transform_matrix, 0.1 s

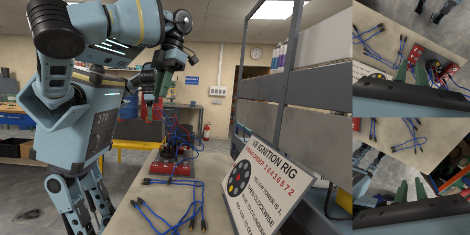R 425 -343 442, -18 -18 -97, 70 -71 0, 21. L 323 -7 302, 8 -7 -99, -22 97 -9, 21. Base. Camera 512 -855 455, -7 98 -16, 100 8 5
right matrix: 0.690 0.701 -0.182 0.425 0.678 -0.714 -0.178 -0.343 -0.255 -0.001 -0.967 0.442; gripper: 0.021
left matrix: -0.973 -0.216 0.082 0.323 -0.222 0.972 -0.070 -0.007 -0.064 -0.086 -0.994 0.302; gripper: 0.021
base: 0.000 0.000 0.000

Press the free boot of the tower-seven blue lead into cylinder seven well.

right matrix: 0.690 0.701 -0.183 0.425 0.678 -0.714 -0.178 -0.343 -0.255 -0.001 -0.967 0.442
left matrix: -0.993 -0.058 0.103 0.315 -0.068 0.994 -0.091 -0.015 -0.097 -0.097 -0.990 0.285
